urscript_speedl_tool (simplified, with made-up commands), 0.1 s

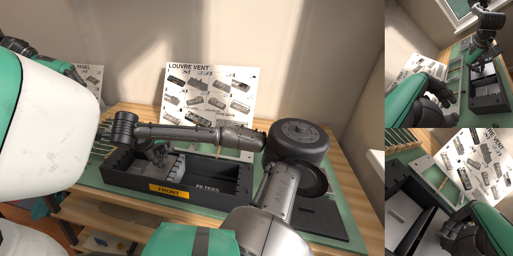R -103 411 473, 16 99 4, 24 -8 97, 0, tips 15 38 124, 24 53 125, 6 52 125, -11 43 56, -22 42 51. L -347 233 542, 20 98 2, -97 20 -13, 14, tips 15 -32 124, 24 -61 126, 7 -61 125, -10 -40 66, -21 -39 59. Base. Camera 499, -1 52 85, 100 1 0

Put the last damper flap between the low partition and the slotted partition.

right: speedl(in_tool([0.002, -0.003, 0.009, 0.00, 0.00, 0.00]), a=5)
right: rq_move(255)
right: set_thumb([0.000, 0.000, 0.000])
right: set_index([0.000, 0.000, 0.000])
right: set_middle([0.000, 0.000, 0.000])
right: set_ring([0.000, 0.000, 0.000])
right: set_little([0.000, 0.000, 0.000])
left: speedl(in_tool([0.000, 0.000, 0.000, 0.00, 0.00, 0.00]), a=5)
left: rq_move(218)
left: set_thumb([0.000, 0.000, 0.000])
left: set_index([0.000, 0.000, 0.000])
left: set_middle([0.000, 0.000, 0.000])
left: set_ring([0.000, 0.000, 0.000])
left: set_little([0.000, 0.000, 0.000])
set_base([0.000, 0.000, 0.00])
